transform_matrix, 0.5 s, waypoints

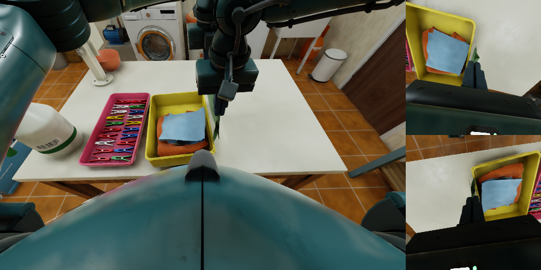R 369 -42 1086, 4 3 -100, -13 99 2, 2. L 541 -20 1086, -5 -1 -100, 12 -99 1, 2. Base. Head 0 55. Camera 101 -1 1359, 57 0 -82, 0 -100 0
right matrix: -0.991 -0.127 0.042 0.369 -0.126 0.992 0.029 -0.042 -0.045 0.023 -0.999 1.086; gripper: 0.002
left matrix: 0.992 0.119 -0.049 0.541 0.119 -0.993 -0.015 -0.020 -0.051 0.009 -0.999 1.086; gripper: 0.002
base: 0.000 0.000 0.000
head: -0.002 0.960

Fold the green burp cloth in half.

right matrix: -0.989 -0.127 0.074 0.362 -0.126 0.992 0.028 0.018 -0.077 0.018 -0.997 1.093; gripper: 0.005
left matrix: 0.991 0.120 -0.058 0.534 0.119 -0.993 -0.015 0.039 -0.059 0.008 -0.998 1.093; gripper: 0.004
